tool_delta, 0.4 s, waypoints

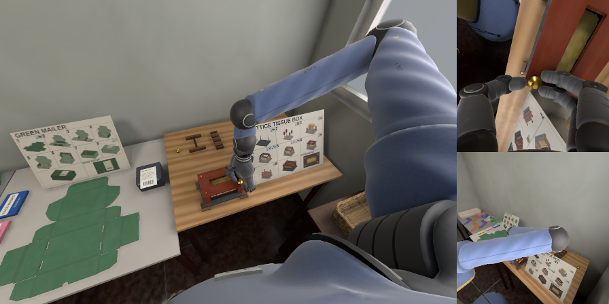R 53 662 406, 0 100 0, -56 0 83, 23, tips 0 -23 158, 15 23 160, -15 22 160. Base. Head -19 48. Camera 1589, 0 75 67, 100 0 0

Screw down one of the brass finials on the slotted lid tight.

R499502498500499417501t500499500i500500500m500500500 B500500500
